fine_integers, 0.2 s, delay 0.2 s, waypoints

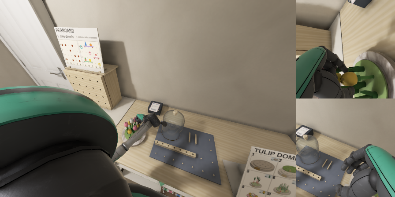R 420 -161 480, -18 38 -91, 91 42 -1, 30, tips 15 24 125, 21 69 126, 4 70 125, -12 70 122, -28 72 109. L 349 406 114, -39 33 -86, -65 -76 0, 18, tips 12 -24 124, 15 -70 126, 7 -45 64, -10 -42 57, -22 -41 52. Base. Head 42 38. Camera 66 58 716, 58 53 -62, 67 -74 0
42049,-16117,47981,-14857,-23216,-3184,3019,1503,2412,12453,2100,6908,12564,405,6954,12513,-1243,7007,12174,-2768,7176,10929,34928,40555,11375,-26914,9893,7407,1839,1216,-2389,12425,1482,-7000,12553,693,-4456,6418,-1035,-4221,5720,-2210,-4112,5169,0,0,0,7331,6647

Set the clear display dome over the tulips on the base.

42014,-16093,47986,-14847,-23236,-3190,2998,1514,2396,12455,2097,6943,12577,409,6895,12512,-1246,7002,12177,-2752,7252,10925,35346,40248,12098,-26905,9924,7462,2109,1471,-2208,12423,1483,-7079,12552,593,-4354,7180,-1037,-4090,6262,-2171,-4029,5513,-9,-18,-2,7324,6645
